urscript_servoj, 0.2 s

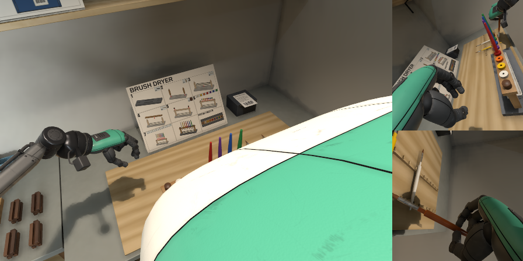R joints 17 63 -38 110 -3 -98 52, 411 -481 134, -24 -67 -70, 86 -48 17, 0, tips 18 35 106, 19 55 108, 7 45 63, -10 42 56, -22 41 51. L joints 92 45 -99 80 136 -46 -55, 554 98 250, 2 -27 -96, -35 90 -26, 22, tips 15 -28 124, 24 -65 125, 7 -65 125, -10 -40 66, -21 -39 60. Torso joints 361. Base. Camera 41 96 763, 69 -30 -66, -43 -90 -5
servoj([0.3046, 1.0957, -0.6665, 1.9162, -0.0464, -1.7036, 0.9131]) # right
rq_move(254) # right
set_thumb([0.018, 0.035, 0.106]) # right
set_index([0.019, 0.055, 0.108]) # right
set_middle([0.007, 0.045, 0.063]) # right
set_ring([-0.010, 0.042, 0.056]) # right
set_little([-0.022, 0.041, 0.051]) # right
servoj([1.6037, 0.7903, -1.7359, 1.3925, 2.3770, -0.7971, -0.9666]) # left
rq_move(196) # left
set_thumb([0.015, -0.028, 0.124]) # left
set_index([0.024, -0.065, 0.125]) # left
set_middle([0.007, -0.065, 0.125]) # left
set_ring([-0.010, -0.040, 0.066]) # left
set_little([-0.021, -0.039, 0.060]) # left
set_torso([0.361])
set_base([0.000, 0.000, 0.0000])

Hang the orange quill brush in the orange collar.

servoj([0.3309, 1.0857, -0.7431, 1.9848, -0.1391, -1.7313, 0.8013]) # right
rq_move(255) # right
set_thumb([0.018, 0.039, 0.104]) # right
set_index([0.019, 0.052, 0.106]) # right
set_ring([-0.011, 0.043, 0.056]) # right
set_little([-0.021, 0.041, 0.051]) # right
rq_move(194) # left
set_thumb([0.015, -0.028, 0.125]) # left
set_base([0.000, 0.000, -0.0001])
